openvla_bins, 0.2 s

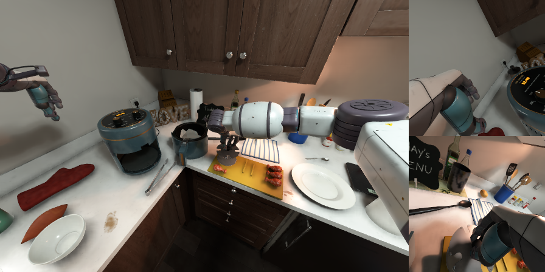R 140 64 811, -2 80 60, 83 -32 45, 15, tips 22 39 153, 34 71 155, 9 77 155. L -549 -95 500, -13 66 74, 51 69 -52, 49, tips 22 -23 153, 30 -93 154, 6 -93 154. Base. Head 0 36. Camera 1547, 0 -81 -59

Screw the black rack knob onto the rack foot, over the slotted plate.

129 128 128 127 191 175 0 128 128 128 128 128 128 128 128 128 128 128 128 128 128 128 105 128 128 128 128 128 128 128 128 128 128 128 128 128 128
